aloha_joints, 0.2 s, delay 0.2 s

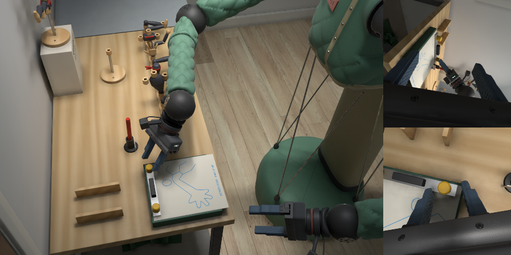R joints 64 8 -77 90 38 -79 -126, 809 249 74, 49 22 -85, 41 -91 0, 46. L joints 5 109 -50 126 -85 -33 78, 581 546 151, 89 -37 -26, 24 -10 97, 88. Torso joints 680. Base. Camera 856 989 1071, -15 -64 -75, -98 22 1
[0.088, 1.902, -0.870, 2.203, -1.481, -0.570, 1.365, 0.80, 1.115, 0.135, -1.341, 1.574, 0.656, -1.373, -2.197, 0.42, 0.680, 0.000, 0.000, 0.000]

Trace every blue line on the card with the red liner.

[0.087, 1.900, -0.870, 2.202, -1.482, -0.569, 1.364, 0.80, 1.134, 0.254, -1.298, 1.736, 0.735, -1.458, -2.200, 0.51, 0.680, 0.000, 0.000, 0.000]
